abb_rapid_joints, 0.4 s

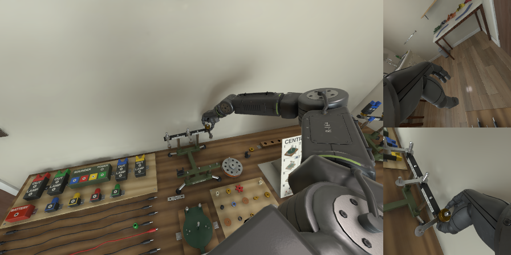R joints 94 67 -118 85 92 -30 3, 565 -401 1024, -2 -1 -100, 97 25 -2, 21, tips 13 16 105, 13 63 106, 5 37 57, -8 34 50, -18 34 45. L joints 108 71 -126 61 66 -74 91, 469 685 1109, -1 0 -100, 8 -100 0, 44, tips 12 -11 105, 20 -67 105, 6 -68 105, -8 -34 55, -18 -33 50. Torso joints 866. Base. Head -30 43. Camera 125 -41 1541, 63 -37 -68, -51 -86 0
T_ROB_R: MoveAbsJ [94.0,67.4,-118.3,85.0,91.5,-29.9,3.4], vmax, fine, tool0;
T_ROB_R: g_MoveTo 21.0;
T_ROB_R: Set_thumb [13.3,16.2,104.7];
T_ROB_R: Set_index [13.4,62.5,105.7];
T_ROB_R: Set_middle [5.5,36.9,57.2];
T_ROB_R: Set_ring [-8.5,34.4,49.9];
T_ROB_R: Set_little [-18.4,34.0,45.4];
T_ROB_L: MoveAbsJ [108.0,70.8,-126.0,60.7,66.4,-74.2,90.8], vmax, fine, tool0;
T_ROB_L: g_MoveTo 44.2;
T_ROB_L: Set_thumb [12.4,-10.8,104.6];
T_ROB_L: Set_index [20.3,-67.2,105.1];
T_ROB_L: Set_middle [5.7,-67.9,104.9];
T_ROB_L: Set_ring [-7.9,-33.7,55.1];
T_ROB_L: Set_little [-18.1,-33.2,49.8];
Set_torso [865.8];
Set_base [0.0,0.0,0.0];
Set_head [-30.4,43.1];

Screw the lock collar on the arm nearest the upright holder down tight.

T_ROB_R: MoveAbsJ [79.8,61.0,-98.7,62.4,130.5,-54.2,-71.0], vmax, fine, tool0;
T_ROB_R: g_MoveTo 20.6;
T_ROB_R: Set_thumb [12.3,16.2,104.7];
T_ROB_R: Set_index [12.4,61.7,105.7];
T_ROB_R: Set_middle [5.5,36.9,61.2];
T_ROB_R: Set_ring [-8.5,34.3,53.2];
T_ROB_R: Set_little [-18.3,34.0,46.9];
T_ROB_L: g_MoveTo 44.4;
T_ROB_L: Set_thumb [12.5,-10.9,104.6];
T_ROB_L: Set_index [20.3,-67.4,105.1];
T_ROB_L: Set_middle [5.7,-68.0,104.8];
T_ROB_L: Set_ring [-7.9,-33.7,54.6];
T_ROB_L: Set_little [-18.0,-33.3,49.8];
Set_base [-0.1,0.0,0.0];
Set_head [-30.3,43.1];
